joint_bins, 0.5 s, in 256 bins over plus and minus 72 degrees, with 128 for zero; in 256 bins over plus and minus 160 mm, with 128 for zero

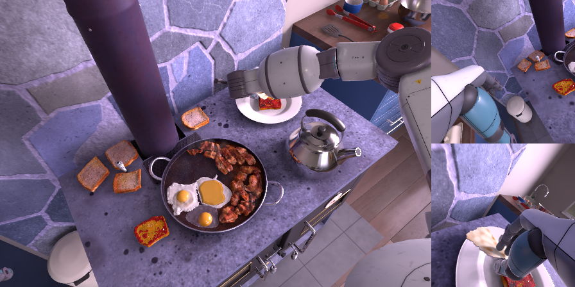R joints 141 34 -130 84 61 -88 120, 894 -384 46, 9 -26 -96, 35 -89 28, 19, tips 22 36 154, 34 75 155, 9 75 155. L joints 44 84 31 123 89 -99 30, 515 482 334, 0 0 -100, -100 0 0, 119, tips 21 14 152, 30 -130 154, 6 -130 154. Torso joints 368. Base. Camera 268 185 839, 52 -28 -80, -56 -82 -7

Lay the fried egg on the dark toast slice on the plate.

123 131 137 129 123 123 126 0 128 135 128 128 121 128 128 122 128 128 128 128 128 128 128 128 255 128 128 128 128 128 128 128 128 128 127 128 128 128
